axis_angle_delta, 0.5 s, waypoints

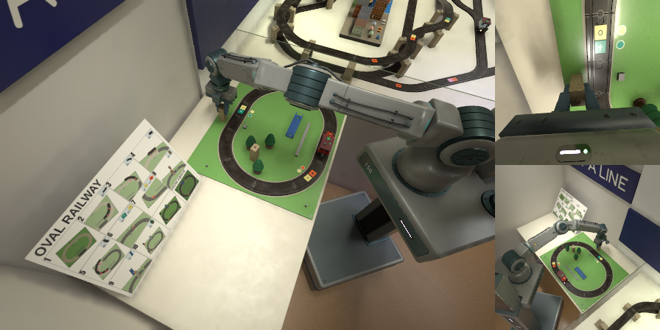R 540 -506 863, 1 1 -100, -77 64 0, 23. Base. Camera 652 192 1617, -16 -48 -86, -96 28 2

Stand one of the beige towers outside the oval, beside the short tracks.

position: 0.0 0.0 -0.4; gripper: 1.4
base: 0.0 0.0 0.0
